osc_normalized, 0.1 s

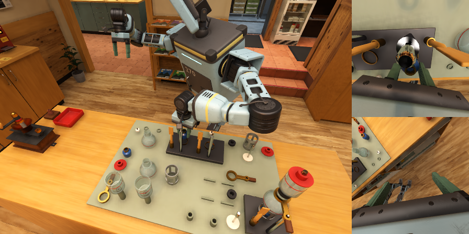R 422 -331 331, 22 21 -95, 30 -94 -14, 110. L 374 235 97, 0 1 -100, 43 -90 -1, 42. Base. Camera 738 690 750, -42 -60 -68, -82 58 -1

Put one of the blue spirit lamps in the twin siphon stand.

[0.000, 0.000, 0.000, 0.000, 0.000, 0.000, -1.00, 0.003, 0.000, -0.045, 0.000, 0.000, -0.010, 0.41, 0.000, 0.000, 0.000]
